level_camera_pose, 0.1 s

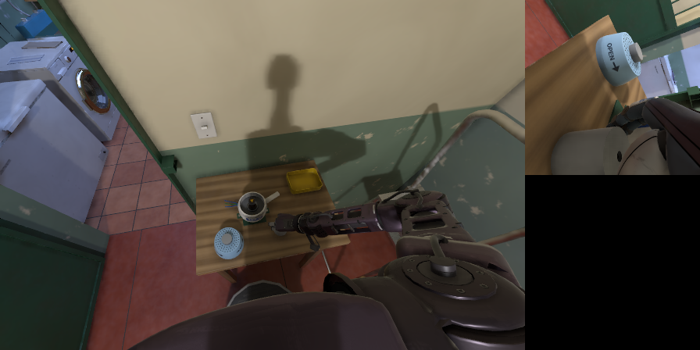R 76 743 268, -2 91 41, -100 -1 -4, 57, tips 14 5 104, 21 75 106, 5 75 105, -9 36 47, -18 35 42. Base. Head -13 56. Camera 797, 0 82 57, 100 0 0
R519686317498591541400499496057t500500500i500500500m500500500r500500500l500500500 B500500500 E500500

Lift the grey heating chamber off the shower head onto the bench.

R519686317497591541400499495076t499491500i499507500m500508500r500498505l500498504 E501500
